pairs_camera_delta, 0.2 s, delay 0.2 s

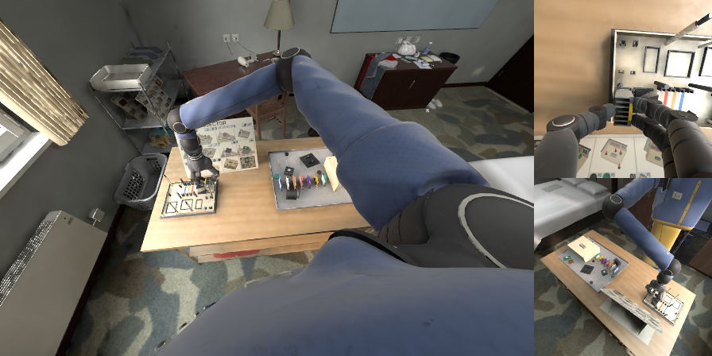R -311 12 929, 0 60 80, -99 9 -7, 25, tips 0 -24 176, 15 24 178, -15 23 178. Base. Head -26 53. Camera 1641, 0 -60 -80

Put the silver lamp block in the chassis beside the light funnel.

position x=+0 y=+8 z=+11 rotation rx=+0.1 ry=-0.5 rz=+0.1 grip=-15 thumb thumb_x=+0 thumb_y=+14 thumb_z=-5 index index_x=+0 index_y=-11 index_z=-4 middle middle_x=+0 middle_y=-12 middle_z=-4 | base forward=+0 left=+0 turn_left=+0.0
